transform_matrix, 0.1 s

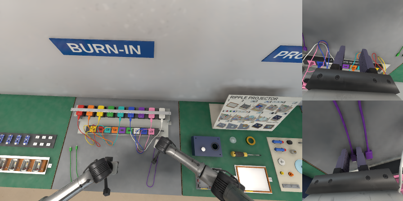R 246 -68 13, 0 0 -100, 34 94 0, 21. L 141 214 153, 0 0 -100, 4 100 0, 38. Base. Head 0 69. Camera 216 0 943, 36 0 -93, 0 -100 0
right matrix: -0.941 0.338 -0.005 0.246 0.338 0.941 0.001 -0.068 0.005 -0.001 -1.000 0.013; gripper: 0.021
left matrix: -0.999 0.045 -0.002 0.141 0.045 0.999 0.001 0.214 0.002 0.001 -1.000 0.153; gripper: 0.038
base: 0.000 0.000 0.000
head: -0.001 1.199

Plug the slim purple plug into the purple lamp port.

right matrix: -0.941 0.338 -0.005 0.246 0.338 0.941 0.001 -0.067 0.005 -0.001 -1.000 0.013; gripper: 0.000
